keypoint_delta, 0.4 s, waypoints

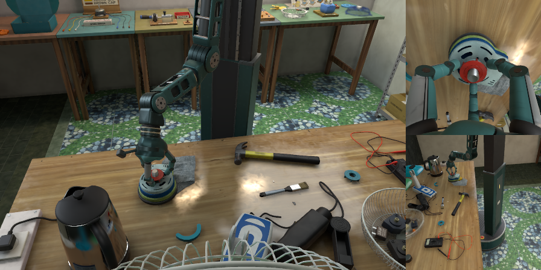R -157 687 726, 2 100 4, 18 -5 98, 58, tips 0 -38 152, 32 19 152, -32 18 152. Base. Camera 766, 0 59 81, 100 0 0

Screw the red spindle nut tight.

R499499500567497512435501487t500500500i502501500m498501500 B500500500
